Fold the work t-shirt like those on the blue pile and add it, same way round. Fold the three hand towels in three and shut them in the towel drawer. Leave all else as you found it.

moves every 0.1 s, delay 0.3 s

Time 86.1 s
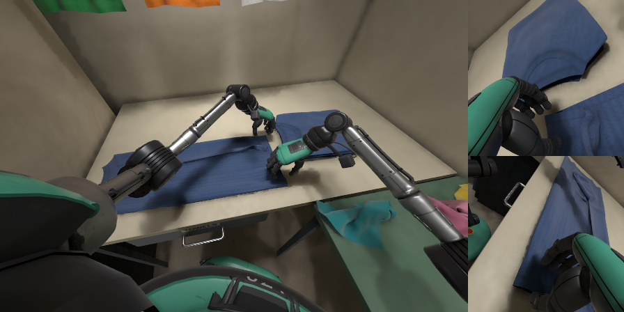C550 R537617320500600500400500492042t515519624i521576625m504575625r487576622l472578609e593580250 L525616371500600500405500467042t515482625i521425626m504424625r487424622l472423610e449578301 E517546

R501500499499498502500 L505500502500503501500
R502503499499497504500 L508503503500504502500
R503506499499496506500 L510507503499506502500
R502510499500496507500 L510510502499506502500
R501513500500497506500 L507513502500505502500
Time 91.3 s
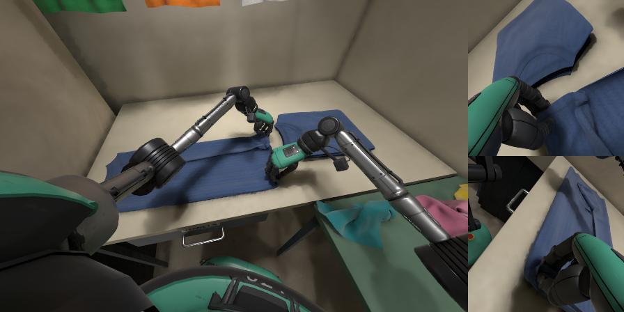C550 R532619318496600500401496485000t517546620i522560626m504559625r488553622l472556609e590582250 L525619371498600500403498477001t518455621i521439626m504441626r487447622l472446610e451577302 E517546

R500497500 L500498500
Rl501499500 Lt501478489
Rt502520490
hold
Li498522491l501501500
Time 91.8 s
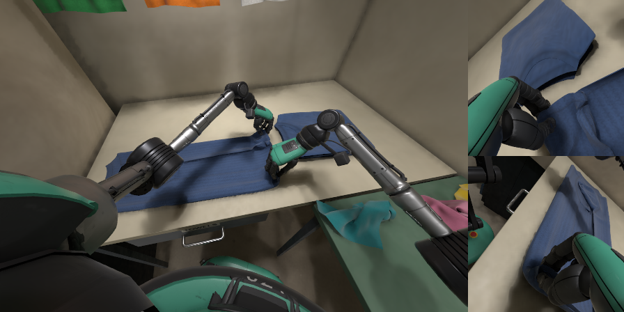C550 R532615318500600500401500485000t517546620i520561626m504559626r488553622l472555609e591580252 L524616371500600500403500477000t518455621i521439626m504441626r487447622l472446610e450576302 E517546

R501496500 L500495500
R502489500e505495502 L501489500500499500500
R503480500e506492503 L502480501i502522492
R503473500e506491504 L502472501500498500500
R503467500500501500500e504489505 L502466501500498500500
R503467500500501500500 L501466500500498500500r501501500
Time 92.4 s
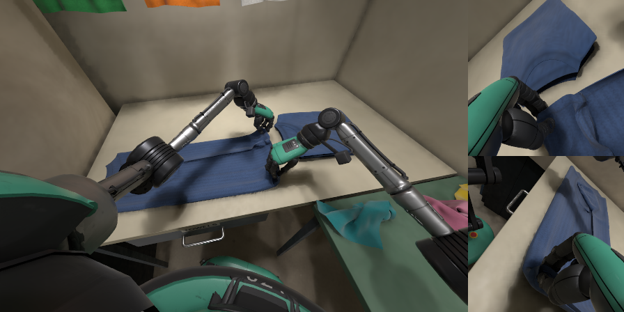C550 R532613318500600500401500485000t517546621i520561626m504559626r488552622l473554609e591579252 L525614371500600500403500477000t517455621i517439626m504441626r487448622l473447610e450576303 E517546

R502466500 L501466501500498500500
R502467500500501500500 L501466501500498500500
R501467500 L501466501i501522491
R500467500 L500466500
R500466499 L500466500
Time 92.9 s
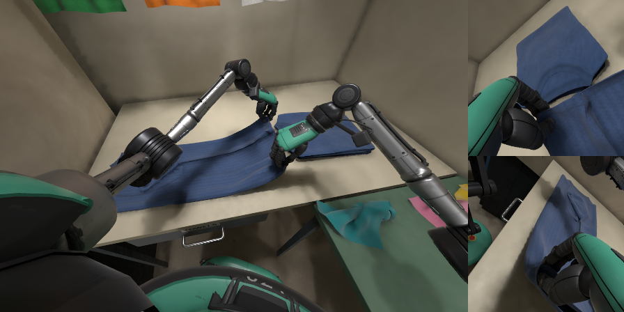C550 R534598319500600500401500486000t517546621i520561626m504559626r487553622l473554609e593574255 L525598372500600500404500474000t518455621i519439626m504441626r488448622l473447610e451571306 E517546

R499465499 L500466500
R500466500 L499466501
R500466500e501482510 L499466501
R500466500e506476508 L499466500
R500466500e505475508 L499466500
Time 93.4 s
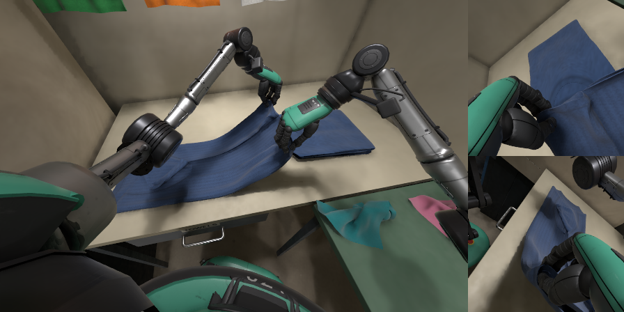C550 R534581318500600500401500487000t517546621i520561626m504559626r487553622l473554609e593568259 L526581372500600500404500473000t519455621i522439627m504442626r488448622l473447610e452564309 E517546

R500470500 L499470500
R500477499500500501500e501485505 L499477500
R500486499e503489502 L499486500
L499493500
R500499500
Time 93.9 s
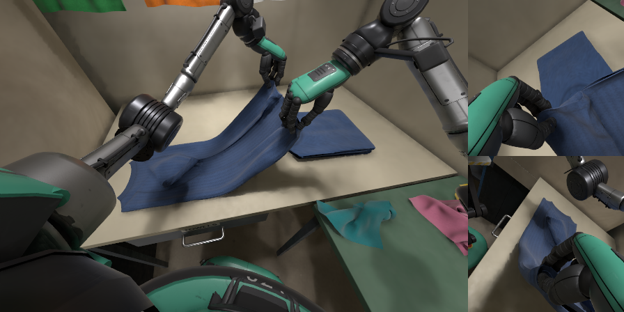C550 R534564319500600500401500487000t517546621i520561626m504559626r487553622l473554609e594557264 L525564372500600500404500473000t519455621i522439627m504442626r488448622l473447610e454554312 E517546

hold
hold
hold
hold
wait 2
R504498501 L504498501
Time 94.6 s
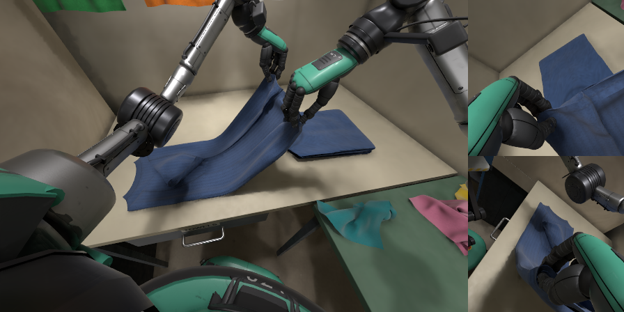C551 R534560318500600500401500487000t517546621i520561626m504559626r487553622l473554609e595554265 L525560372500600500404500473000t519455621i522439627m504442626r488448622l473447610e455552312 E517546

R508497503 L508497502
R514495504 L514495504
R518494505e507489497 L518494506
R521493507e510485496 L520493507
R520494507e508487497 L519493506
R516495505 L515495505
R512495504 L511495504
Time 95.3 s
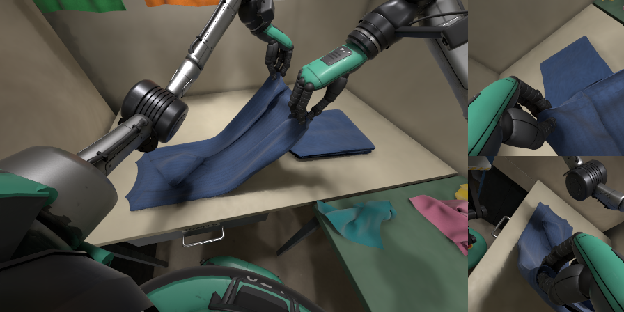C551 R539559320500600500401500486000t517547621i520561626m504559626r487553622l473554609e597552264 L530559374500600500404500473000t519455621i522439627m504442626r488448622l473447610e460548312 E517546

hold
L502499500
hold
hold
hold
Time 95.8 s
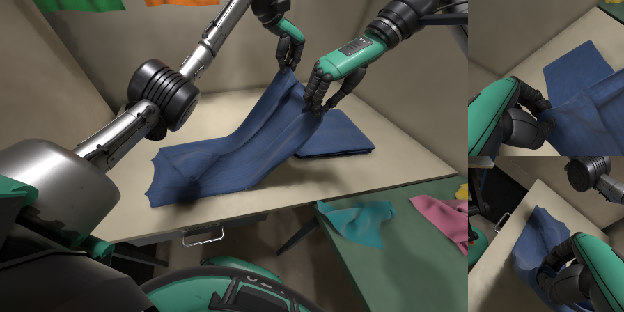C551 R547556323500600500401500487000t517547621i520561626m504559626r487553622l473554609e599548263 L536556377500600500404500473000t519455621i522439627m504442626r488448622l473447610e467540311 E517546

hold
hold
hold
hold
hold
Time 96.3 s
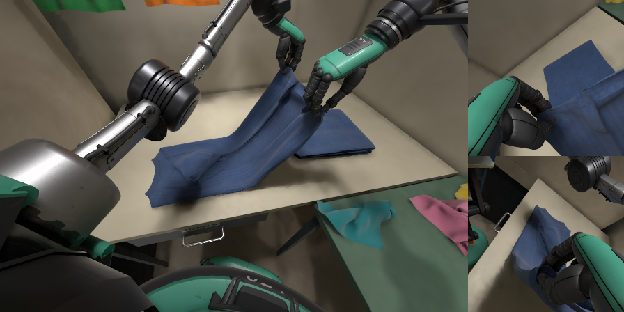C551 R546556323500600500401500487000t517547621i520561626m504559626r487553622l473554609e599548263 L537556377500600500404500473000t519455621i522439627m504442626r488448622l473447610e467540311 E517546

hold
R494499499 L493499499
R486500498 L485499498
R477500498500501499500 L476500497
R471500497 L469501496500500499500
R467500497 L466501496
R467501496500501500500 L465501496500500499500
R467502496 L466501495500500499500
R468502496501501500500 L467502495500500499500
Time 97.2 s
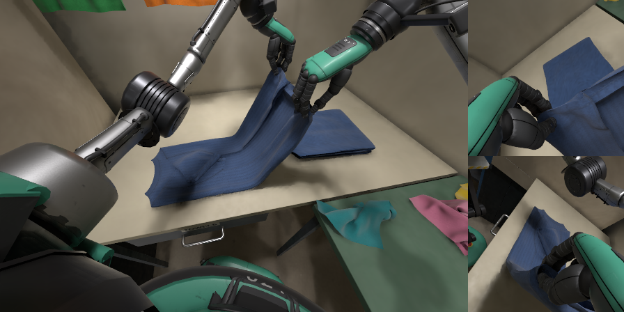C551 R538556322501600500401501488000t517546621i520561626m504559626r487553622l473554609e596549265 L528556376501600500404501473000t519455621i522439627m504442626r488448622l473447610e459546313 E517546

R468502496 L467502495500500499500
R468502495500501500500 L467502495
R468502495 L467502495500500499500
R467502494500501499500e488497507 L467503494
R467503494 L467504493500500499500
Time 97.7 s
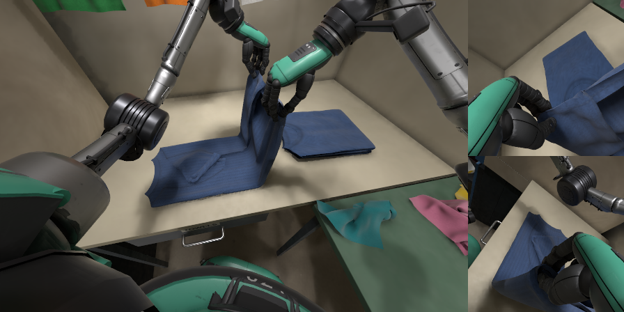C551 R522557320501600501401501489000t517546621i520561626m504559626r488553622l473554609e590550270 L511557373503600501404503472000t519455621i522439627m504442626r488448622l473447610e445555312 E517546

R468504493501501500500 L467504493
R468506493500502500500 L468506493500500499500
R468508494 L468507493500500498500
R469510494500501499500 L468510493
R470511494501502500500 L469512494500500499500
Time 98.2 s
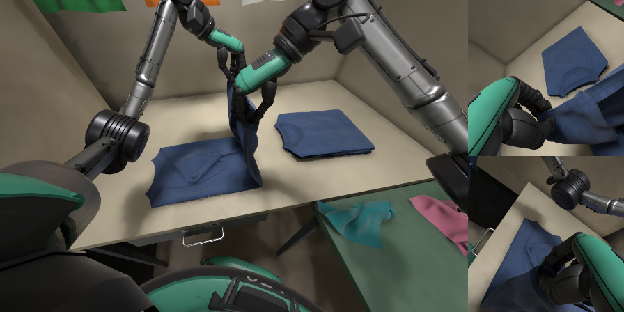C550 R505559317502600500401502490000t517546621i520561626m504559626r488552622l473554609e583549274 L494559370505600502404505472000t519455621i522439627m504442626r488448622l473447610e433562309 E517546

R470513493 L470513494500501498500
R470514493500501500500 L471514494
R471515493500501499500 L471515493500500499500
R471515494500502499500 L471516494500500499500
R472516494 L471516494500500498500
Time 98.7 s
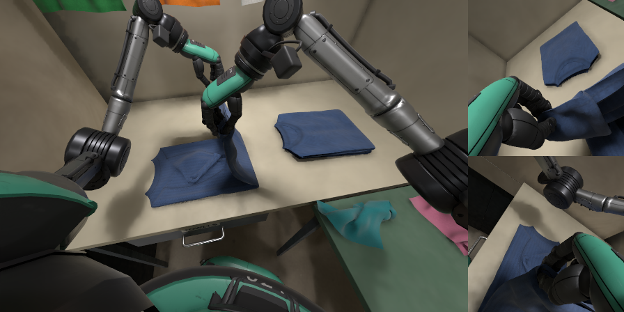C551 R489565314503600501400503493000t517546621i520561626m504559626r488552622l473554609e575551277 L478565367508600503404509473000t519455621i522439627m504442626r488448622l473447610e421568302 E517546

R472517494501502500500 L471517494
R472517494e486499503 L472518494500500499500
R472517494500502500500e489491504 L473518494500500498500
R474518495500502499500e490484505 L474518494500500498500
R474520495e489482505 L474520494500500498500
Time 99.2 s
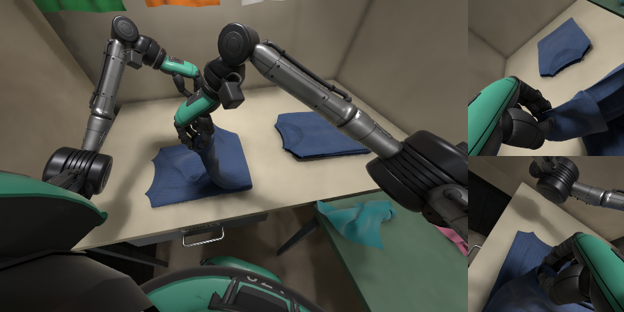C551 R474573311505600500400505496000t517546621i520561626m504559626r488552622l473554609e565553279 L463573364511599503405512473000t519455621i522439627m504442626r488448622l473447610e411574294 E517546

R474521495500501500500e487481505 L474521495501500498500
R475522494500502500500e486483504 L475523495
R477522495e485487503 L476523495500500499500
R477522495501502500500 L477523495500500498500
R478523496501502500500 L478524495500500498500m501511495
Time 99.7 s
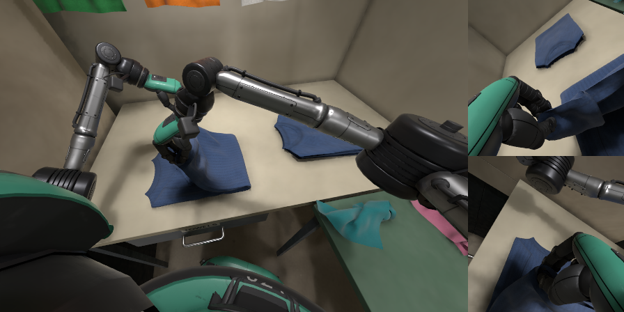C550 R460583308507600500400507498000t517546621i520561626m504559626r488552622l473554609e559546281 L449583361515599504405516473000t519455621i522439627m504442626r488448622l473447610e404579284 E517546

R478525495500502499500 L478525495500500498500
R480526496500502499500 L479525495
R480527495500502500500 L480526496501500498500
R482527496501502500500 L481527496t500477489
R482527496e481519494 L482528496501500499500
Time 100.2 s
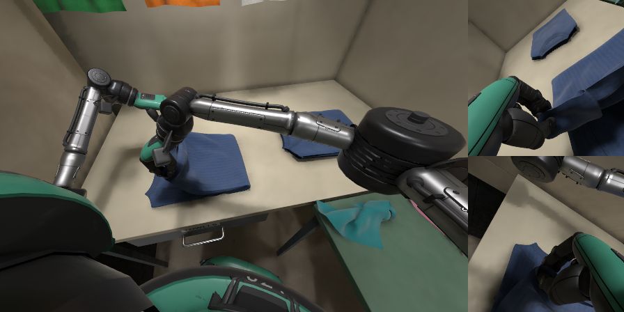C550 R449595306508600500400508502000t517546621i520561626m504559626r488552622l473554609e549545282 L438595358519598505406519473000t519455621i522439627m504442626r488448622l473447610e400583276 E517546

R483528497500502499500e480523492 L483529496500500499500
R485528497500502499500e481526490 L484528497500500498500r500501500l500501500
R489524497e485523490 L488523497i498523491
R493516498e490525489 L492516498501500499500
R497508499501501500500e495520491 L496508499t499477488
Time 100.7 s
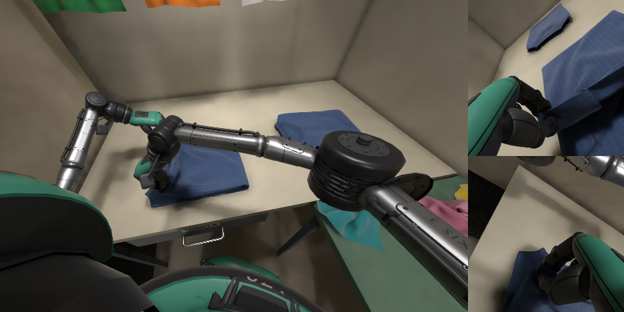C550 R439610304509600499401509505000t517546621i520561626m504559626r488552622l473554609e539554279 L428610356522597506406523473000t520455622i522439627m505441626r488448622l473447610e400586270 E517546

R500503499500501500500 Lr500501499
L500499500
hold
hold
R500499500
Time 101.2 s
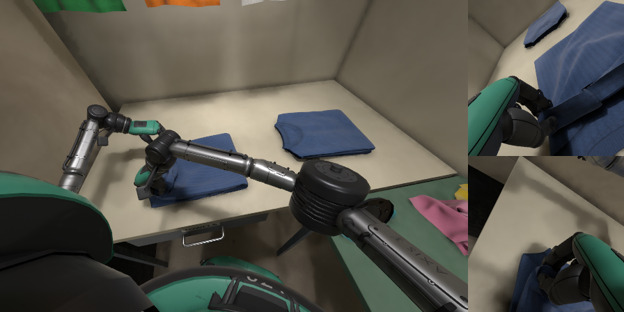C550 R436617303510600500401510507000t516546621i520561626m504559626r488552622l473554609e534564275 L424617356524597507407525473000t521455622i525439627m505441626r488449622l473448610e400587268 E517546

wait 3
R502504498500500501500 L502503502499500502500
R504507497500500502500 L504506503499500505500t498477488
R503506498500500504500t501513494i500484494m500492496r500501500l499502500 L502505502498500507500t497484493i495518493m500509496r500498500l500498500
R500502499501501506500t499499500i501493497m500497498r500505500l500505500 L499502500498500507500t495499499i496509496m499504498r500494500l500495500
R497500499501501506500t499486503i501500499m500503499r500510500l500507500 L497500499498500507500t494512502i497500498m499497499r500489500l500492500
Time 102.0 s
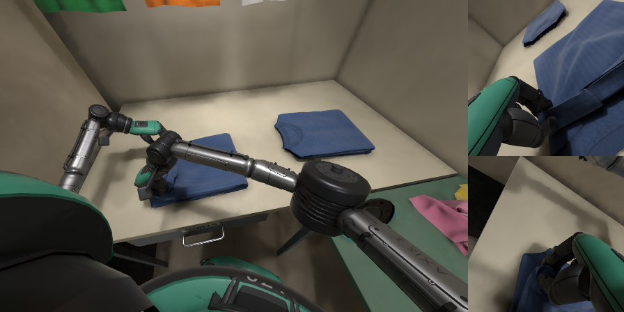C550 R436618302509600499401509506000t516546621i520561626m504559626r488553622l473554609e535564275 L425618356522597506406523473000t521455622i525439627m505441626r488450621l473448610e400587269 E517546

R497500500500501506500t498487504m500501500r500507499l500506500 L497501499498500507500t495510502i499503498m500500499r500493500l500495499
R496499500500501506500t499482503i500508500m500508500r500508499l501507500 L497500499498500507500t496514502i500495500m500494500r500491500l501494499
R497500500501502506500t500493501i500504500m500503500r500503500l500505500 L497500500499500506500t498508501i500497500m500497500r500497500l500494500
R497501500501502506500t500492500i500507500m500507500r500507500l500508500 L498500499498500506500t500508500i500492500m500492500r500493500l500491501
R497501500501501506500t500499500i500502501m500502501r500503500l499504500 L498500499498500507500t501500500i500498500m500498500r500498500l499496500
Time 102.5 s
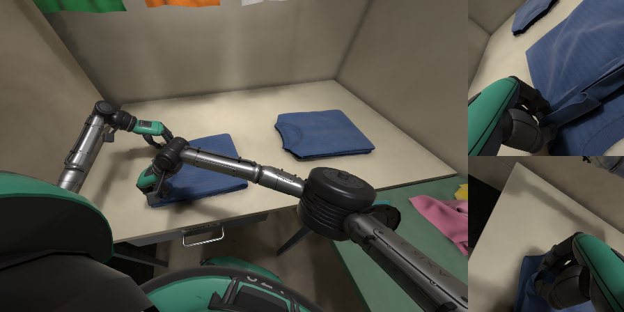C550 R435619302499600500400499508011t515534624i521560625m504560625r487561622l473561609e539568274 L423620356509600502404510473010t515465624i521441625m504440625r488440621l473441609e399585270 E517546

R497500500500501506500t500494500i500507500m500507500r500507500l500508500 L497500499498500507500t501504500i500494500m500494500r500494500l500493500
R497500500500501506500t500498500i500502500m500502500r500502500l500503500 L497500499498500507500t500501500i500498500m500498500r500497500l500497500
R497500500501501506500t500493500i500507500m500507500r500507500l500507500 L497500499498500506500t500507500i500493500m500493500r500492500l500492500
R496500500501501506500t500492500i500508500m500508500r500508500l500508500 L497500499499500506500t500510500i500490500m500491500r500490500l500490500
R494500499501502507500 L493500499499500505500
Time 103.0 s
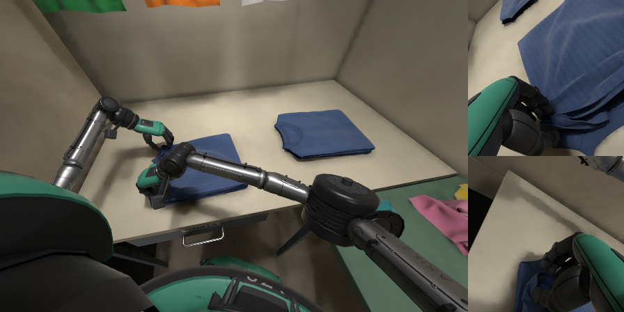C550 R433619302489599501401489510030t515525624i521569625m504569625r487570622l472571610e541571273 L421620355498600499404497473026t515474624i521433625m504432625r488432621l473430609e397583271 E517546

R492499499501503508500 L490500498m500495500r500496500
R490498499501504508500 L489500498499500502500
R489498498501504507500 L489500497
R489498498502503507500 L488500497500500502500
R489499498502503508500 L488500497500500502500
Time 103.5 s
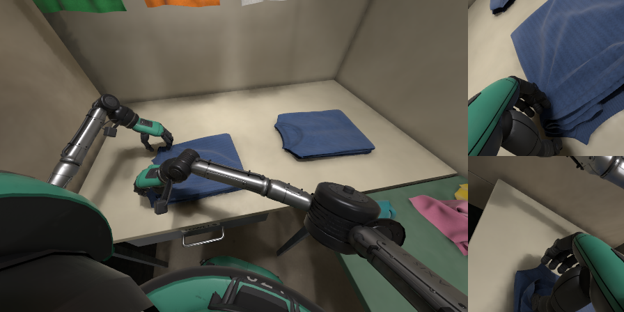C550 R429619302477597503404476514046t515516624i521578625m504577625r487578621l472580610e543575270 L418620355490599497404489473046t515484624i521422625m504422625r488422621l473420609e396581271 E517546

R490499499502503508500 L488499498500500502500
R491498499501503507500 L489498498499499502500
R494491500501502505500 L491492498499497501500
R497484501500501502500 L493483498500494500500
R504478505500501498500e503487510 L494474500501491499500
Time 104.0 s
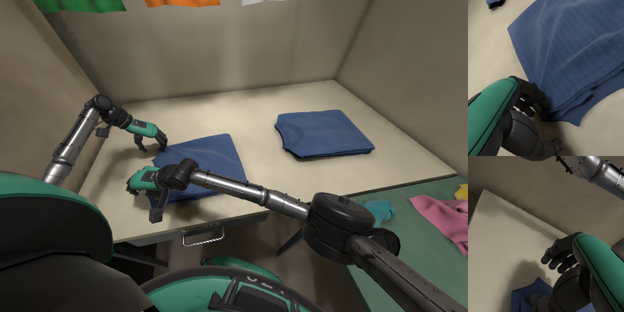C550 R423618302465593507409464518047t515516624i521578625m504578625r487578621l472580610e543579267 L412620354486599497405486473047t515484624i521422625m504422625r488422621l473420609e394580270 E517546

R510475507499500494500e507476517 L494469502501488497500
R518474512498500491500e509467522 L495468503501486496500
R521476514497500489500e509464521 L496472504502487495500
R516484510498500492500e506475513 L498482503502492497500
L499493501
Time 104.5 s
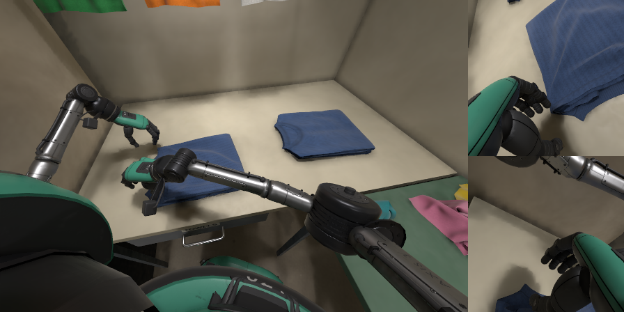C550 R425609304467594508408466520047t515516624i521578625m504578625r487578621l472580610e544576270 L408609354489599495410488459047t515484624i521422625m504422625r488422621l473420609e392578269 E517546

hold
hold
R504500505500499499500t500498500i500502500m500502500r500502500l500502500
R510500511500499498500
R517500517499499496500t500492500i500507500m500507500r500508500l500508500e506491505
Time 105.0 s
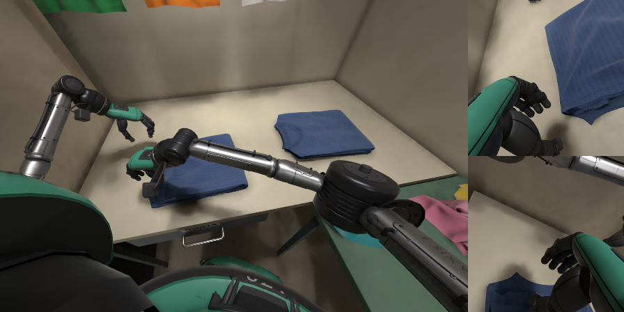C550 R430604307475597506405475521047t515516624i521578625m504578625r487578621l472580610e546566276 L407603355493600496414492450047t515484624i521422625m504422625r488422621l473420609e391577268 E517546

R521500520499498495500t500498500i500502500m500502500r500502500l500502500e508484507
R523501523499497495500t500494500i500506500m500506500r500506500l500505499e507484506
R523502524499497495500t500498500i500502500m500502500r500502500l500501499
R523504524499497495500t500493500i500507500m500507500r500507500l500506499
R523506523499497494500t500498500i500501500m500502500r500502500l500502500
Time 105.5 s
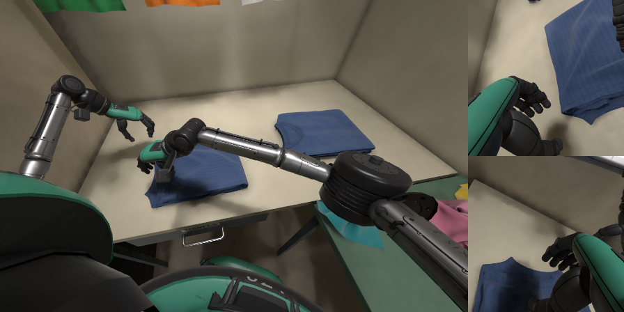C551 R438604314481598504404481518056t515511624i521583625m504582625r487583622l472585610e548562277 L407603354493600496414492450047t515484624i521422625m504422625r488422621l473420609e391577268 E517546

R523507522499497493500t500493500i500506500m500506500r500506500l501503499e498493503
R522508522499497493500t501497500i500502500m500502500r500502500l500502499e496487504
R521512521499497494500t501492500i500507500m500507500r500507500l500507497e495491502 L500499500
R520516519499498495500t500497500i500503500m500503500r500503500l499506498e493498500
R517523515500498496500t500493500i500507500m500507500r500507500l500507497e492505498
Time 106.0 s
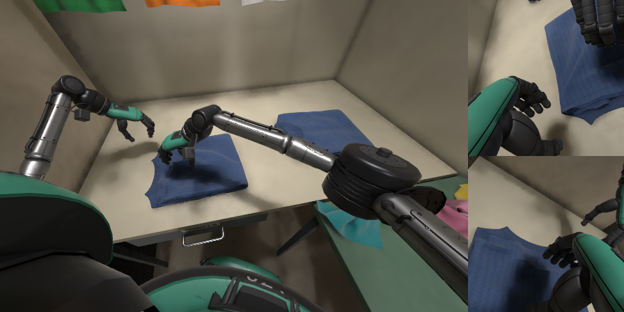C551 R450607326491600501401491513071t515504625i521590625m504590625r487590622l473590609e549558279 L407603354493600496414492450047t515484624i521422625m504422625r488422621l473420609e391577268 E517546

R514526512500498497500t500497500i500503500m500503500r500503500l499504498
R509523508500499497500t500493500i500507500m500508500r500508500l499507497
R506518505500499498500t500491499i500506500m500510500r500507500l500507497
R503512502i500506499r500507500l500507497
R501510500t500496499i500504499r500504500l500505497
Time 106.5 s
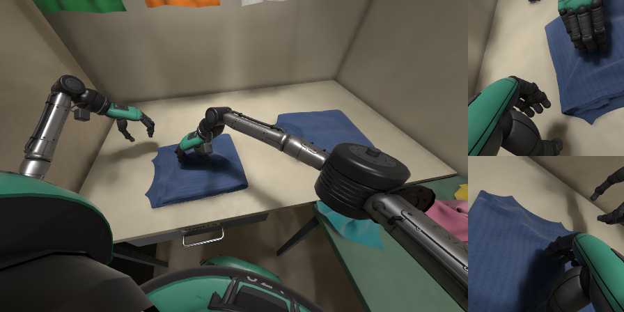C550 R459618335498600500400498509086t515496625i521597626m504597625r487598622l473595607e545558279 L407603355493600496414492450047t515484624i521422625m504422625r488422621l473420609e391577268 E517546

R500507500
R500506500r500501500
R500504500
hold
Ri499502499m501501500
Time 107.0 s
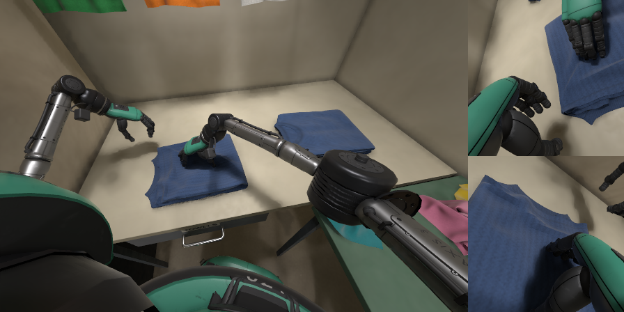C550 R460623336499600500400499508096t515488623i521604625m504606625r487606622l473602604e542561278 L407603355493600496414492450047t515484624i521422625m504422625r488422621l473420609e391577268 E517546

hold
Ri500503499
hold
Ri500504499
R501502500500500501500m500501500
R501502500500501502500
R502502500500504501500
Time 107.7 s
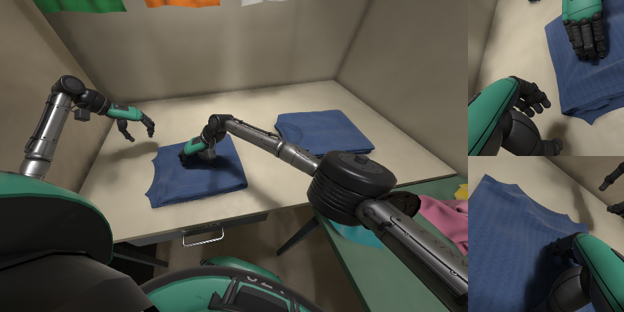C550 R460623336499600501400499508096t515488623i521606624m504606625r487607622l473602604e542561277 L407603355493600496414492450047t515484624i521422625m504422625r488422621l473420609e391577268 E517546

R502502500500507500500m500501500
R502502501500509500500t501500500
R503501501499510500500
R503501501499511500500t502500500
R503501501500511500500m499500500
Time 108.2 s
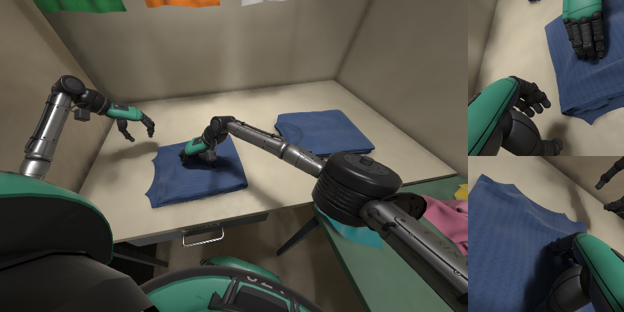C550 R460624336497600501401497513096t514488623i521606624m505607625r487607622l473602604e545562277 L407603355493600496414492450047t515484624i521422625m504422625r488422621l473420609e391577268 E517546

R503501500500512500500t502500500e512494503
R504501500500513500500
R504501500500514500500e510500500
R504501501500515500500m499499501e508505498
R503501501499516500500t502500500e507504498
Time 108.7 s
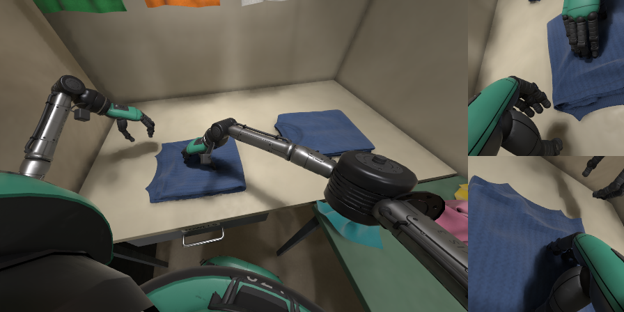C550 R461624336497600501405496531096t515488623i521606624m505608625r487607622l473602603e551561278 L407603355493600496414492450047t515484624i521422625m504422625r488422621l473420609e391577268 E517546

R503501501500514500500m499498501
R502501500500509500500e503504498
Ri501500500l499502499
R501501500t502501500i501500500m499498500
Ri501500500
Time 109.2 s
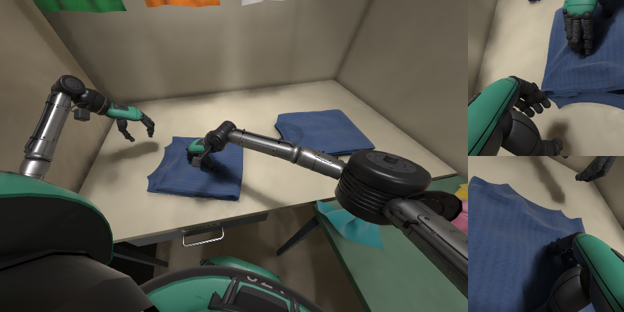C550 R463623336497600502415496553096t515488623i521606624m504607626r487607622l473602603e555561278 L407602355493600496414492450047t515484624i521422625m504422625r488422621l473420609e391577268 E517546

Rt502502500i500501500
Rt501502500
Rt501503501m499499500
Ri499501500
hold
Rt500502500
Rt500502500
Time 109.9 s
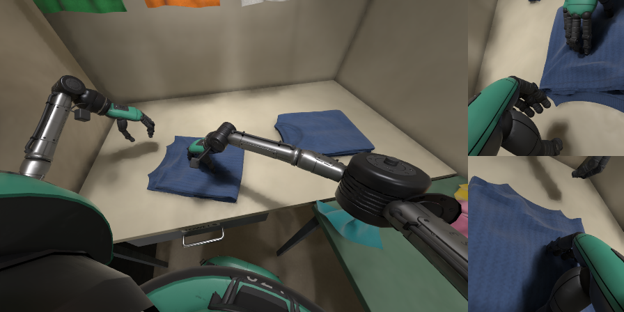C550 R463624336497600502417496555096t516489623i521606624m504606625r487607622l472604602e555563277 L407603355493600496414492450047t515484624i521422625m504422625r488422621l473420609e391577268 E517546

hold
Ri501501500
Rt500502501
hold
Rt500502500
hold
hold
Rt500502501
Rm500498500
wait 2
Rt501501500
Ri499500500
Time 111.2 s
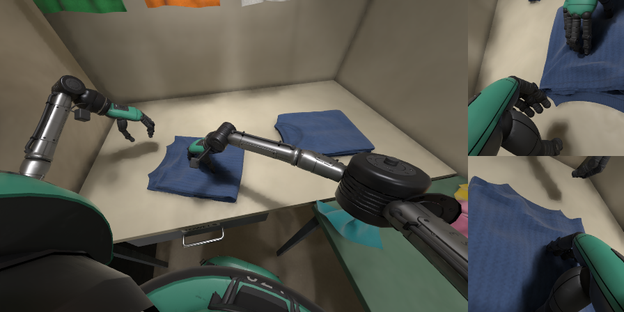C550 R463624336497600502417496556096t515491623i521606624m504606625r487607622l472604602e555563277 L407603355493600496414492450047t515484624i521422625m504422625r488422621l473420609e391577268 E517546

hold
Rt500501500m500499501
Ri500499500
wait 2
R502502501500506499500m500499500
R504502501500513499500
R505501501500517500500
R505501500499518500500e502507497
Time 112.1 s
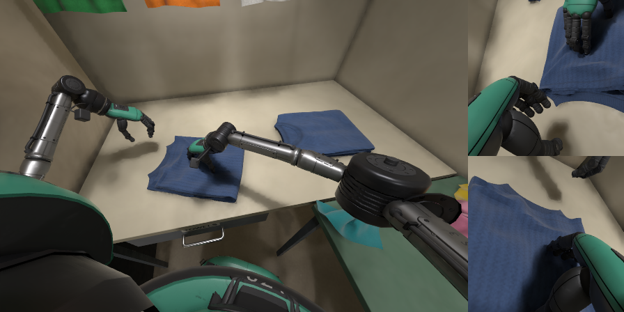C550 R463624336497600502417496556096t516491623i521606624m504606626r487607622l472604602e555563277 L407603355493600496414492450047t515484624i521422625m504422625r488422621l473420609e391577268 E517546

R504502500499518500500m499499500e500513495
R504502500500518500500t502500500e498512495
R505502501500519500500i501500500
R505501501500519500500
R504502501500519500500
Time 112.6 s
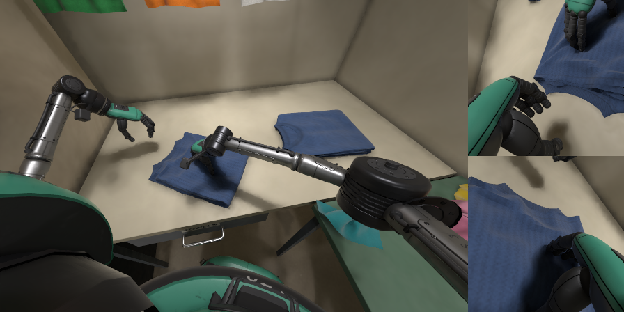C550 R464624336498600503434497575096t515492623i521605624m505606625r487607622l472604602e556565276 L407603355493600496414492450047t515484624i521422625m504422625r488422621l473420609e391577268 E517546

R504502500499519499500
R504502500499519499500i500498500
R504502501500519500500t502500500i499497501m498499501
R505502501500518500500i499496501
R505502500500518500500i499495502
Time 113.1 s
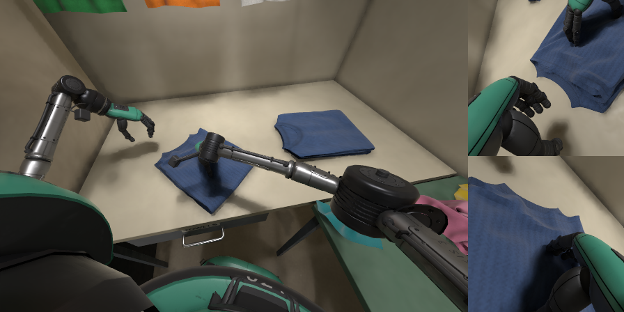C550 R467624337498600503461496592096t515491623i522606624m504607625r487607622l472604602e554568275 L407603355493600496414492450047t515484624i521422625m504422625r488422621l473420609e391577268 E517546

R504502500499518500500t503500500i500495501e489500500
R504502501499518500500i500495501m499499500
R505502501499517499500i500495501
R504502501499516499500i500495501
R504502500500516500500i500495501
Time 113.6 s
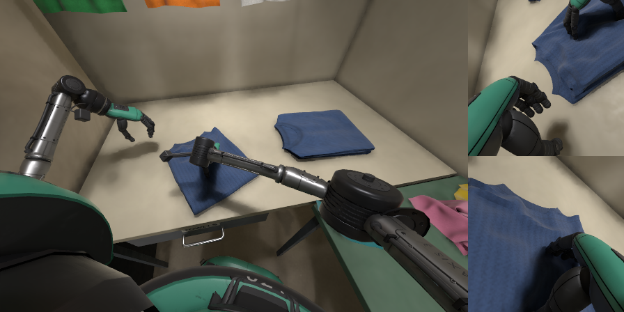C550 R468624337499600504491496600096t515491623i521601625m504606626r487607622l472604602e549570274 L407603355493600496414492450047t515484624i521422625m504422625r488422621l473420609e391577268 E517546

R504502500500516500500i500495501
R504502500499515500500i500496501e488496501
R504502501499514500500t501501500i500496501m500501500e488494501
R504502501499513500500e489497500
R503502500499512500500i500496501m500502500
